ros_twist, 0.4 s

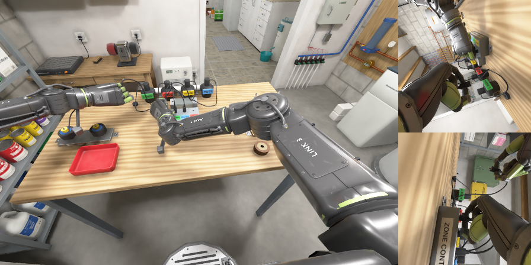R 665 57 56, 83 -36 -42, 50 82 27, 1, tips 15 34 106, 18 57 109, 6 45 62, -10 44 56, -22 42 50. L 667 212 139, 89 -20 -41, 21 98 -3, 2, tips 18 -34 106, 19 -58 106, 6 -45 62, -10 -43 55, -22 -42 51. Base. Camera 99 -9 506, 67 -9 -74, -13 -99 0

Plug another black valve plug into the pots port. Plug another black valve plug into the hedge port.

right_twist: {linear: {x: 0.001, y: 0.001, z: 0.008}, angular: {x: -0.09, y: 0.05, z: 0.00}}
right_gripper: {position: 0.000}
right_thumb: {thumb_x: 0.000, thumb_y: 0.000, thumb_z: 0.000}
right_index: {index_x: 0.000, index_y: 0.000, index_z: 0.000}
right_middle: {middle_x: 0.000, middle_y: 0.000, middle_z: 0.000}
right_ring: {ring_x: 0.000, ring_y: 0.000, ring_z: 0.000}
right_little: {little_x: 0.000, little_y: 0.000, little_z: 0.000}
left_twist: {linear: {x: 0.001, y: 0.000, z: -0.001}, angular: {x: 0.00, y: 0.00, z: 0.00}}
left_gripper: {position: 0.000}
left_thumb: {thumb_x: 0.000, thumb_y: 0.000, thumb_z: 0.000}
left_index: {index_x: 0.000, index_y: 0.000, index_z: 0.000}
left_middle: {middle_x: 0.000, middle_y: 0.000, middle_z: 0.000}
left_ring: {ring_x: 0.000, ring_y: 0.000, ring_z: 0.000}
left_little: {little_x: 0.000, little_y: 0.000, little_z: 0.000}
cmd_vel: {linear: {x: 0.000, y: 0.000}, angular: {z: 0.000}}
